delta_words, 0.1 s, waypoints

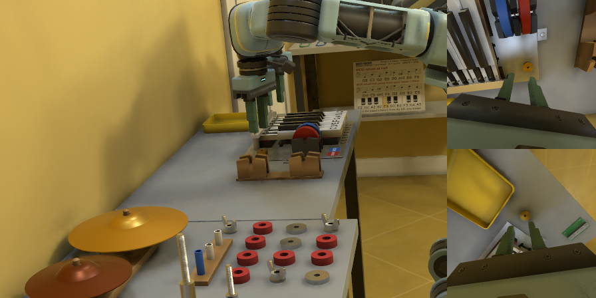R 91 405 1960, -1 100 1, 79 0 61, 30. L 35 399 1662, -1 100 0, -58 0 -82, 30. Base. Camera 468, -3 26 97, 99 11 0

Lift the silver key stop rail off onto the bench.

R left 2 up 5 near 8 cw 10 L left 2 up 5 away 9 cw 13 B500500500
